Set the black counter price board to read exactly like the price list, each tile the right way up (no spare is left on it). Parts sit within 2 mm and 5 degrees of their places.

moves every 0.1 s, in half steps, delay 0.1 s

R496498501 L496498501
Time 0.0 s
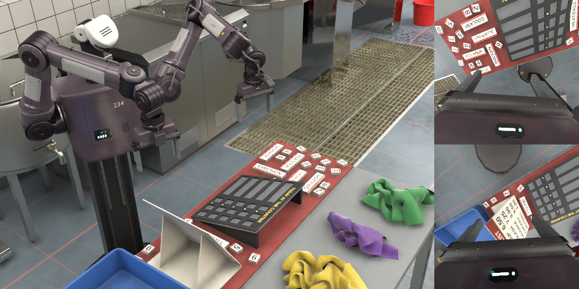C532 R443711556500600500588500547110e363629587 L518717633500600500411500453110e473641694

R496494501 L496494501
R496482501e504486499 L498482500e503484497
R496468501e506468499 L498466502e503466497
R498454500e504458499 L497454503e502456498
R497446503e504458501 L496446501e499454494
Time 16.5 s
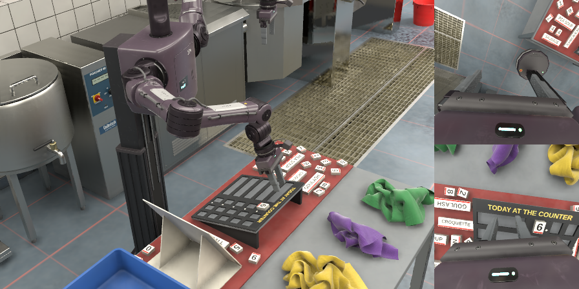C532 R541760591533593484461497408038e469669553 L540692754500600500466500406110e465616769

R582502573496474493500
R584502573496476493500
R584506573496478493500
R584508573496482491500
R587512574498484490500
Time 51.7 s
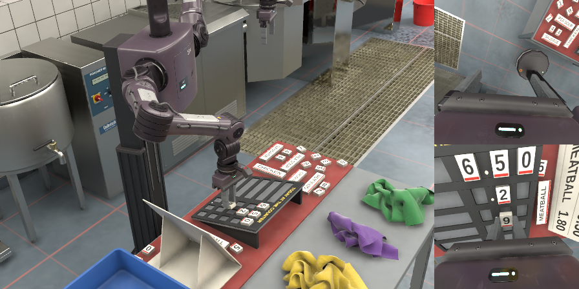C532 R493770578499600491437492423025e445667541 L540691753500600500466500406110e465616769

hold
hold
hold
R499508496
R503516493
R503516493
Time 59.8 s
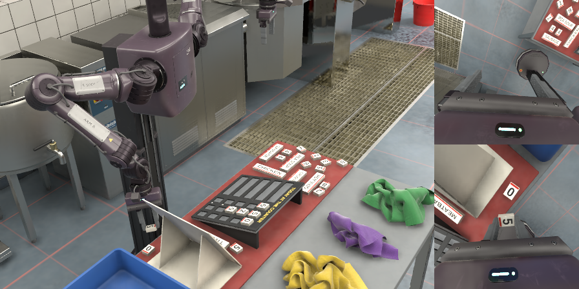C532 R430777562512597478402509485033e365654571 L540691754500600500466500406110e466616769

R578500527491442523500e589572397
R579496521493442522500e613572402
R578492517493440522500
R573486514492438520500
R566484512494436520500
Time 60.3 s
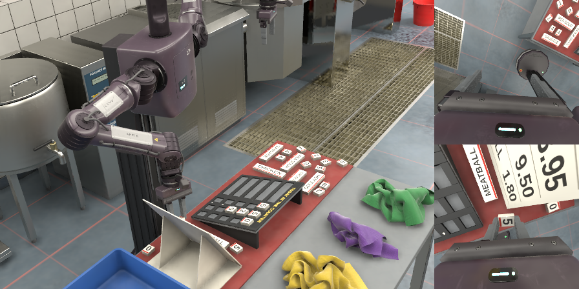C532 R452776569506596475426487433033e392672546 L540691753500600500466500406110e466616769

R560482511494434518500
R557480507493432516500
R554478504493430514500e564504492
R549480501493428514500
R547482498491428514500
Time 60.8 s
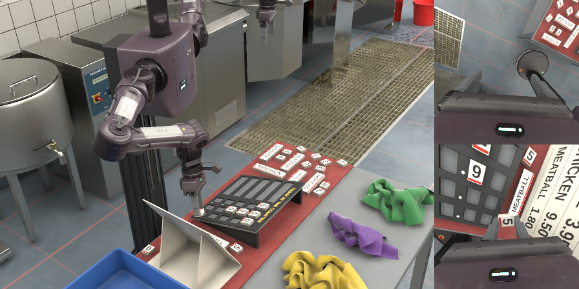C532 R470770571509596472492473404033e418678539 L540691754500600500466500406110e466616769

R542484496491428514500
R542480495489426515500
R538480495487428515500
R534484496487434515500e535486500
R530492497489444515500e541478501
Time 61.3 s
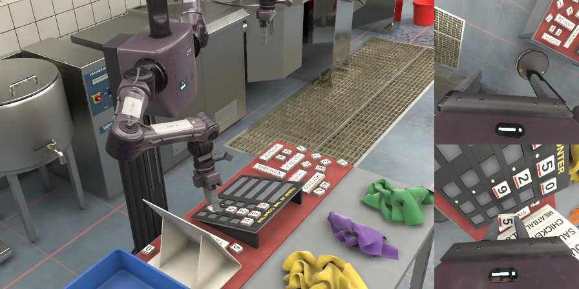C532 R481766570514594470553467422033e424678539 L540691753500600500466500406110e466616769

R526506496491460512500e537488500 Le504500499
R517518494494476508500
R509522496497488503500
R502518498
R500508498
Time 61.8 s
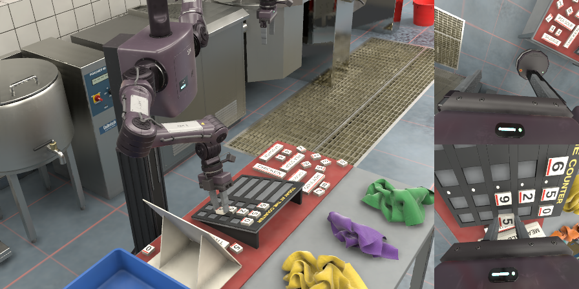C532 R487769569515593468575468442033e432676539 L540692753500600500466500406110e466616769

R498504500
hold
hold
hold
R502508498
R503516493502498500500
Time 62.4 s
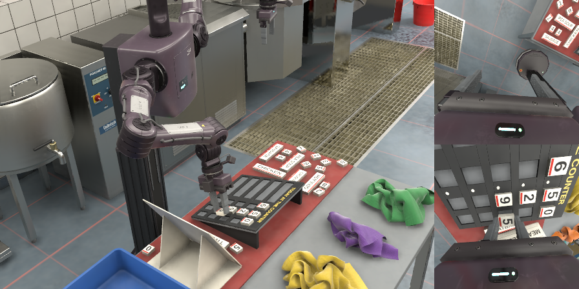C532 R487770569515593468574468442033e433676539 L540691753500600500466500406110e466616769

R501516496
R500512498
R498508502502500500500
R497504507506500501500
R498504502513498501500
